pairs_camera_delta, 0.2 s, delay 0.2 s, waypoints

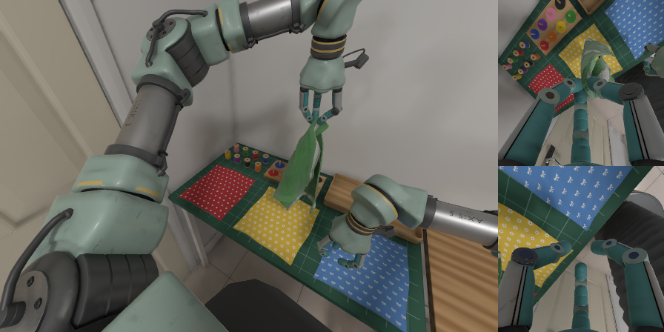R 236 238 513, -5 74 67, -48 57 -67, 30, tips 0 -23 147, 20 12 147, -20 11 147. L 167 -124 475, 12 62 78, 73 48 -49, 2, tips 0 17 147, 6 0 149, -4 -3 149. Base. Head 37 39. Camera 1440, 0 -77 -63

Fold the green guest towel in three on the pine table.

R: position x=-2 y=-1 z=+2 rotation rx=-0.1 ry=+0.1 rz=+0.1 grip=-1 thumb thumb_x=+0 thumb_y=-1 thumb_z=+0 index index_x=+0 index_y=+0 index_z=+1 middle middle_x=+0 middle_y=+0 middle_z=-1 | L: position x=-2 y=-1 z=+2 rotation rx=+0.1 ry=+0.0 rz=-0.1 grip=+17 thumb thumb_x=+0 thumb_y=-18 thumb_z=-9 index index_x=-28 index_y=+13 index_z=-21 middle middle_x=+26 middle_y=+15 middle_z=-21 | base forward=+0 left=-8 turn_left=-1.2 | head pan=-1.0 tilt=+0.3
